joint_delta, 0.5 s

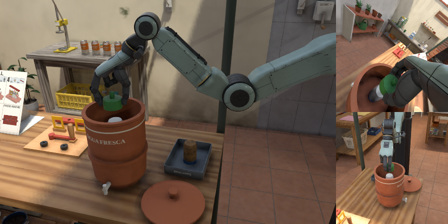R joints 5 56 77 -1 -96 1, 836 -53 314, 0 0 -100, 99 -11 0, 53, tips 19 20 149, 31 92 150, 8 91 150, -14 52 67. Torso joints 581. Camera 666 775 681, -1 -89 -45, -100 2 -1

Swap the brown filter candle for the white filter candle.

R501475500501525500485t502523496i498488498m500488497r500499500
